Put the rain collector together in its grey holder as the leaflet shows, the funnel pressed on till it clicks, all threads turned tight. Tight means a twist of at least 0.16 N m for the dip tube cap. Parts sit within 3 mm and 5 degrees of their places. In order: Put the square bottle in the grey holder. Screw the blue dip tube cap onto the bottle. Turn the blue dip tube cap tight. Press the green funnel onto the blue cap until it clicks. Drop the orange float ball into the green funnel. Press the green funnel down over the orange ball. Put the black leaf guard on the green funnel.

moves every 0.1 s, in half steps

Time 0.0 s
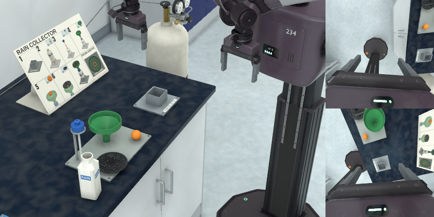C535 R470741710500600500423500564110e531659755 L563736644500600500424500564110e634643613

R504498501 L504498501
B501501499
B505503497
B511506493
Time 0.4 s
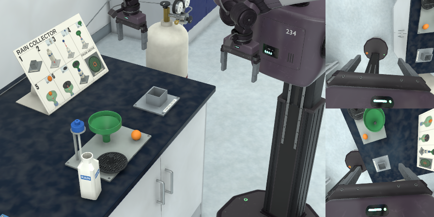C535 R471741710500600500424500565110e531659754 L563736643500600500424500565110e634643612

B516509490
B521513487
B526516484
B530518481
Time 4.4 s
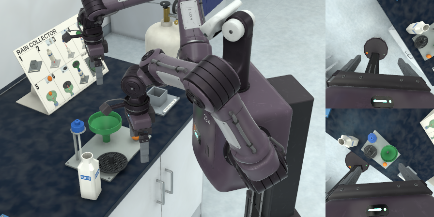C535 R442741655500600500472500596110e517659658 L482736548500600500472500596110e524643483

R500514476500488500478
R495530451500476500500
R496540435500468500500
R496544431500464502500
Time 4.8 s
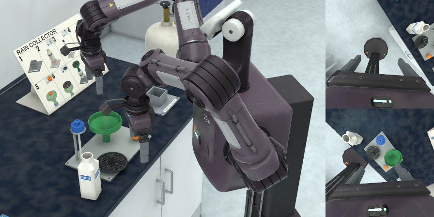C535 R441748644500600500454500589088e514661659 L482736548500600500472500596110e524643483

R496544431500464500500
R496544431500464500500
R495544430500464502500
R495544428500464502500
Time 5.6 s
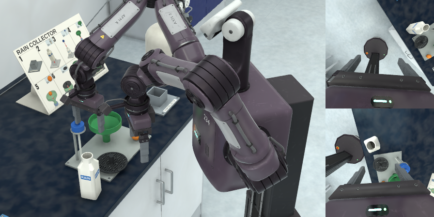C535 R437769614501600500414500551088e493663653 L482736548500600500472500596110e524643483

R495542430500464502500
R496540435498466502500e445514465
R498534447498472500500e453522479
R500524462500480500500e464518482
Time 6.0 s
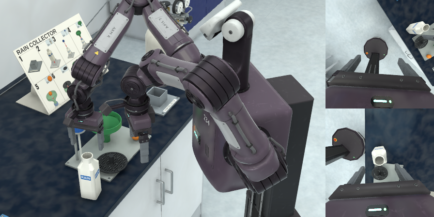C535 R436778601501600500405501530088e482666646 L482736548500600500472500596110e524643483

R499510480500490502500
R503502492
hold
hold
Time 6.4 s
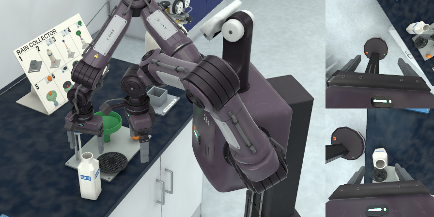C535 R436779599500600500404500527088e480667645 L482736548500600500472500596110e524643483

hold
hold
R502496498
hold
hold
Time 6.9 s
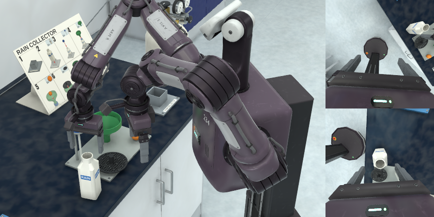C535 R436779599500600500404500527088e480667645 L482736548500600500472500596110e524643483

hold
R502524498e481526505
R500552498e467542503
R500574500
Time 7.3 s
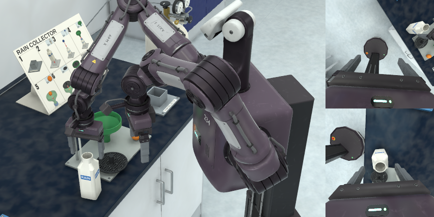C535 R436786599500600500404500527088e477671646 L482736548500600500472500596110e524643483

R500580500
R502568498
R504550499
R504536499
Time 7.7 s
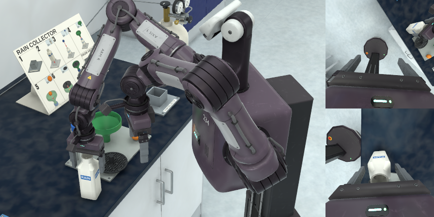C535 R436801599500600500404500527088e470678642 L482736548500600500472500596110e524643483

R504526499
R502514498
hold
hold
hold
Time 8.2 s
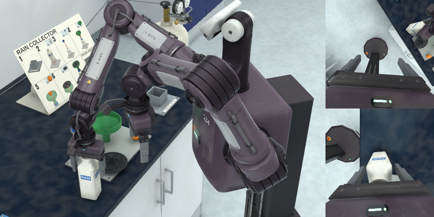C535 R436804599500600500404500527088e468680642 L482736548500600500472500596110e524643483

hold
hold
R502498500500500500462
hold
R502498498
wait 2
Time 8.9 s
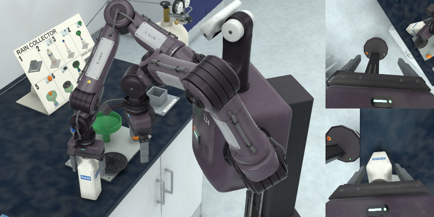C535 R436804599500600500404500527088e468680642 L482736548500600500472500596110e524643483

hold
hold
hold
hold
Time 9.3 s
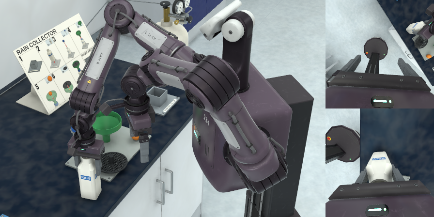C535 R436804599500600500404500527059e468680642 L482736548500600500472500596110e524643483

hold
R508482503
R515456510500496500500
R530440527500490500500
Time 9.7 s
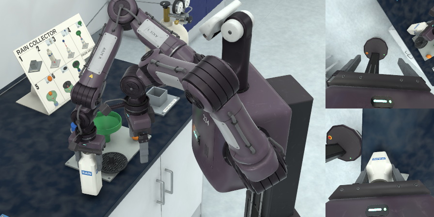C535 R438798601500600500403500525059e471678644 L482736548500600500472500596110e524643483

R555442549502482500500
R570448561502476500500
R568456559500476500500
R564460556500478498500e583474537
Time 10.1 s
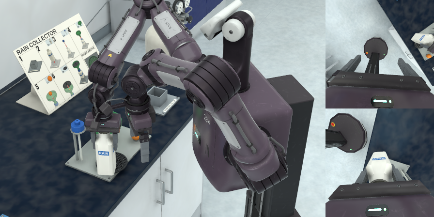C535 R451787614500600499400500508059e489675659 L482736548500600500472500596110e524643483

R564460558502478498500e586438505
R565458565502476500500e598430493
R566464571502474500500
R564470583500474500500e611472503
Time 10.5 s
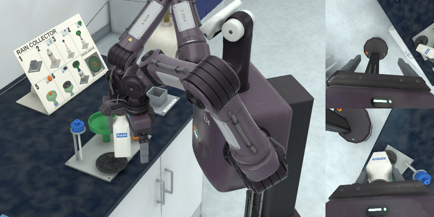C535 R465779629500600500401500489059e511662660 L482736547500600500472500596110e524643483

R558480594500474498500e609500515
R552488599500474498500e597516515
R547496600502474500500e585522511
R545498600502474500500e577526510
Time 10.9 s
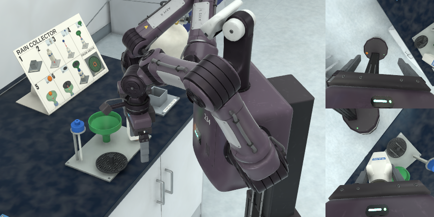C535 R476777651500600499405499470059e534664662 L482736548500600500472500596110e524643483

R544498598502474498500e562520502
R544498598502474498500e540502490
R541498601502474500500
R537498603500474500500
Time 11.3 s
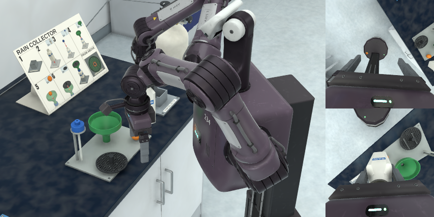C535 R484777673500600500412500452059e545665661 L482736548500600500472500596110e524643483

R530498606500474500500
R524498607502474500500
R520498606502474500500
R516498606502474500500
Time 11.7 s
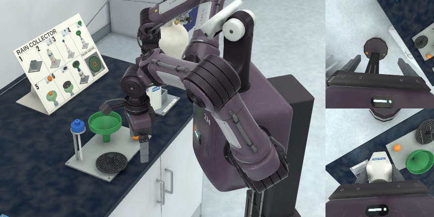C535 R489778697500600499423500436059e541664661 L482736548500600500472500596110e524643483

R514498607502474500500
R514498607502474500500
R514498607500474500500
R514500605500474500500
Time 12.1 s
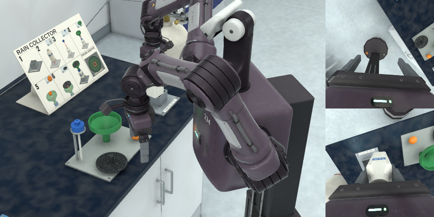C535 R491778721501600499438500422059e531667665 L482736548500600500472500596110e524643483

R515500601502476500500
R514500593502478500500
R510506566502482500500
R508512538502490500500
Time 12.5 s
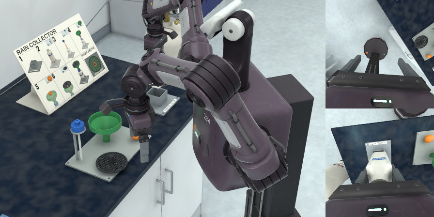C535 R493779739501600499451500413059e521675670 L482736548500600500472500596110e524643483

R505510517502496502500
hold
hold
hold
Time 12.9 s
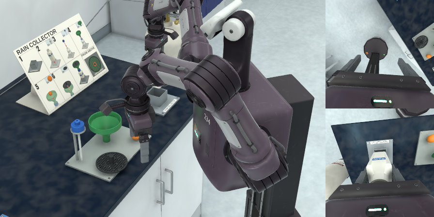C535 R493780740500600500451500413059e521677671 L482736548500600500472500596110e524643483

hold
hold
R501516494
R501530492
R501532494
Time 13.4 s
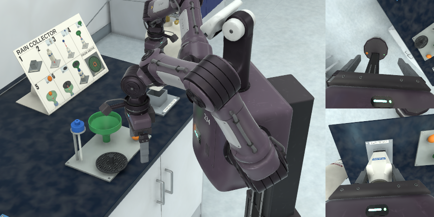C535 R493784740500600500451500413059e520679672 L482736548500600500472500596110e524643483

R501522496
R501518496
R502516498
R504516499
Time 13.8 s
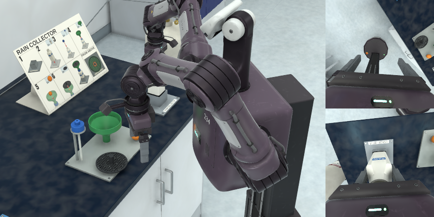C535 R492789739500600500451500413059e520682673 L482736548500600500472500596110e524643483

R502520498
R502528498
R503534496
R503534496
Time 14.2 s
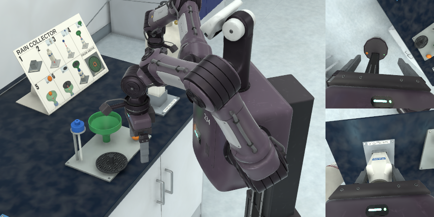C535 R492796739500600500451500413059e519685674 L482736548500600500472500596110e524643483

R504530499
R502524498
R502516498
R502508498
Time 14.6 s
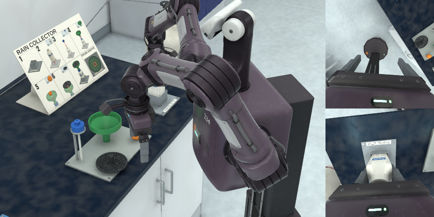C535 R492802739500600500451500413059e518689675 L482736548500600500472500596110e524643483

R502500498
hold
hold
R502500498500500500515
hold
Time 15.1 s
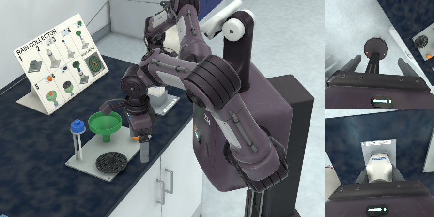C535 R492802739500600500451500413059e518689676 L482736548500600500472500596110e524643483

hold
hold
hold
hold
hold
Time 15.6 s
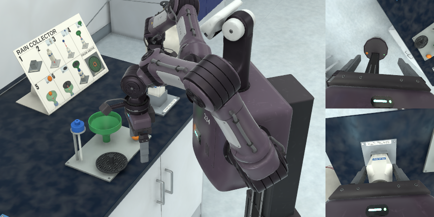C535 R492802739500600500451500413074e518689676 L482736548500600500472500596110e524643483

hold
hold
R504498499
hold
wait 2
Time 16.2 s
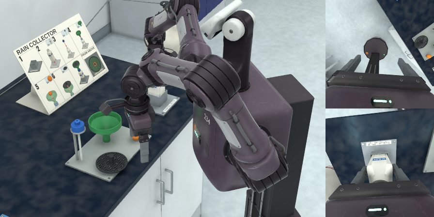C535 R493802739500600500451500413074e518689676 L482736548500600500472500596110e524643483

R503466496500500500496
R503432496
R505406497
R501398494
